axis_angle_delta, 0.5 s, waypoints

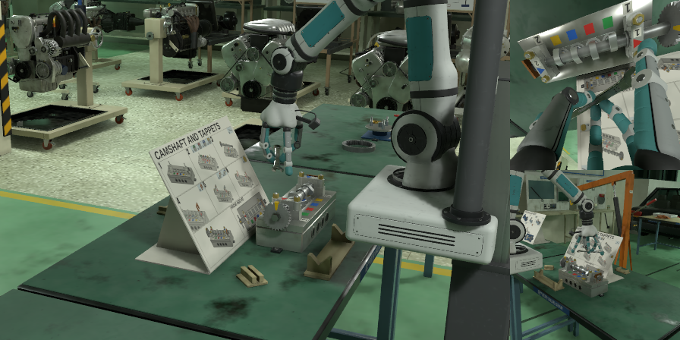R 448 -126 193, 11 -6 -99, 92 38 8, 10, tips 0 -13 146, 95 -30 143, 10 10 146, -6 10 145, -89 -29 145. Base. Camera -186 1496 674, 38 -88 -29, -92 -40 3

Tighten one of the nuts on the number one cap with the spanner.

position: 1.7 2.7 -4.3; rotation: 0.17 0.45 0.88 14.2; gripper: 0.7; thumb: -0.1 2.6 -1.8; index: 0.5 -0.2 -0.3; middle: -0.9 -1.8 -1.2; ring: 0.0 -2.2 -1.2; little: 0.0 0.0 0.0
base: 0.0 0.0 0.0
